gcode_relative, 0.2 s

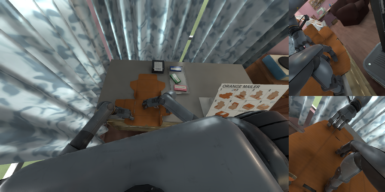R 376 -134 796, 9 2 -100, 27 96 4, 94, tips 16 -12 122, 28 99 126, 6 99 124, -17 101 121. L 337 62 783, -3 -10 -99, 29 95 -11, 26, tips 16 -17 108, 27 -75 109, 6 -44 75, -13 -40 67. Base. Head -14 62. Camera 109 -14 1529, 46 -12 -88, -24 -97 0

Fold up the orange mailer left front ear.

T1 G91 G1 X0.0 Y0.0 Z0.0 A0.0 B0.0 C0.0 S91.4
T2 G91 G1 X0.0 Y-0.1 Z0.3 A0.0 B0.0 C0.0 S25.5
